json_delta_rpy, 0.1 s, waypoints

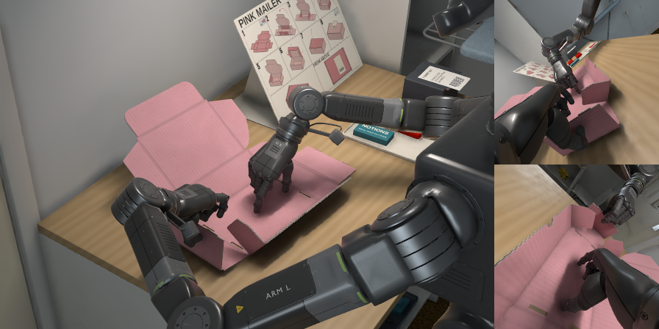R 507 -45 16, 8 0 -100, 0 100 0, 56, tips 15 -1 125, 15 95 126, 6 43 74, -10 40 66, -21 39 59. L 494 160 66, 0 -31 -95, -1 95 -31, 31, tips 16 -16 108, 15 -81 111, 6 -44 75, -10 -40 66, -22 -39 59. Base. Camera -303 944 1044, 54 -60 -59, -74 -67 0

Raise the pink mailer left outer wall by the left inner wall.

{"right": {"position": {"x": -2.3, "y": -1.0, "z": -17.8}, "rotation": {"roll": -0.2, "pitch": 0.5, "yaw": 0.2}, "grip": 0.44, "thumb": {"thumb_x": 2.1, "thumb_y": 13.6, "thumb_z": 1.3}, "index": {"index_x": 0.9, "index_y": -2.0, "index_z": 0.9}, "middle": {"middle_x": 0.0, "middle_y": 0.0, "middle_z": 0.4}, "ring": {"ring_x": -0.1, "ring_y": 0.1, "ring_z": 0.3}, "little": {"little_x": -0.2, "little_y": 0.0, "little_z": 0.3}}, "left": {"position": {"x": 0.3, "y": 7.6, "z": 1.8}, "rotation": {"roll": -0.9, "pitch": -0.4, "yaw": -0.2}, "grip": 0.36, "thumb": {"thumb_x": -2.9, "thumb_y": 4.2, "thumb_z": 11.2}, "index": {"index_x": 0.1, "index_y": -5.7, "index_z": 8.8}, "middle": {"middle_x": 0.0, "middle_y": 0.0, "middle_z": 0.1}, "ring": {"ring_x": 0.0, "ring_y": -0.1, "ring_z": -0.1}, "little": {"little_x": 0.3, "little_y": 0.0, "little_z": 0.0}}, "base": {"forward": -0.1, "left": 0.0, "turn_left": 0.0}}
